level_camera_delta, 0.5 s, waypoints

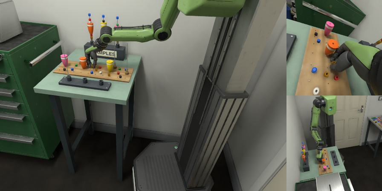R -265 532 1000, -2 99 -11, -82 5 57, 8, tips 15 35 124, 24 57 126, 6 59 125, -10 40 66. Base. Camera 548, 4 59 81, 100 -7 0

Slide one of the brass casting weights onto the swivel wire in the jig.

R506487497500500500492t500504499i500497499m500498499r500501495 B500500500
